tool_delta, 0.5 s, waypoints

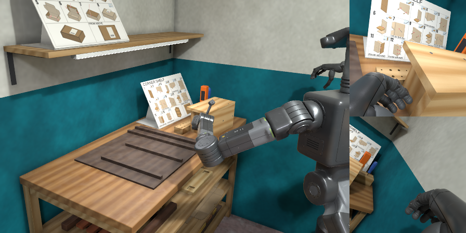R 782 337 1571, -25 91 34, -53 -42 73, 70, tips 15 4 124, 21 89 125, 4 89 125, -12 90 122, -28 92 108. L 189 589 1538, 53 54 65, 78 0 -63, 43, tips 15 -18 124, 21 -76 125, 4 -76 125, -12 -77 122, -27 -79 109. Base. Camera 689, 1 34 94, 100 -3 0

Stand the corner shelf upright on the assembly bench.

R500500499500500500501t500500500i500500500m500499500r500500500l500500500 L501500544501499499501t500499500i500500500m500500500r500500500l500499500 B500500500
